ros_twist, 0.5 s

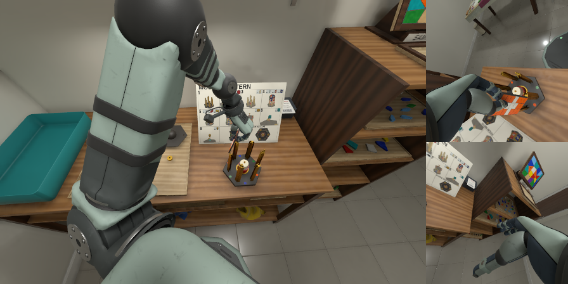R 404 -253 422, 1 0 -100, 100 0 1, 81, tips 13 -10 103, 18 89 104, 3 90 105, -11 90 102. L 465 166 236, 6 21 -98, -12 97 20, 1, tips 13 -32 105, 19 -46 105, 7 -45 105, -8 -36 47. Base. Head 33 53. Camera 116 40 684, 51 33 -80, 55 -84 0

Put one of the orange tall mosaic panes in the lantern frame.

right_twist: {linear: {x: 0.000, y: -0.001, z: 0.000}, angular: {x: 0.00, y: 0.00, z: 0.00}}
right_gripper: {position: 0.081}
right_thumb: {thumb_x: 0.000, thumb_y: 0.000, thumb_z: 0.000}
right_index: {index_x: 0.000, index_y: 0.000, index_z: 0.000}
right_middle: {middle_x: 0.000, middle_y: 0.000, middle_z: 0.000}
right_ring: {ring_x: 0.000, ring_y: 0.000, ring_z: 0.000}
left_twist: {linear: {x: 0.007, y: -0.017, z: -0.011}, angular: {x: 0.17, y: -0.06, z: -0.20}}
left_gripper: {position: 0.000}
left_thumb: {thumb_x: 0.000, thumb_y: 0.000, thumb_z: 0.000}
left_index: {index_x: 0.000, index_y: 0.000, index_z: 0.000}
left_middle: {middle_x: -0.001, middle_y: 0.002, middle_z: -0.002}
left_ring: {ring_x: 0.000, ring_y: 0.000, ring_z: 0.000}
cmd_vel: {linear: {x: 0.000, y: 0.000}, angular: {z: 0.000}}
head: {pan: 0.00, tilt: 0.00}
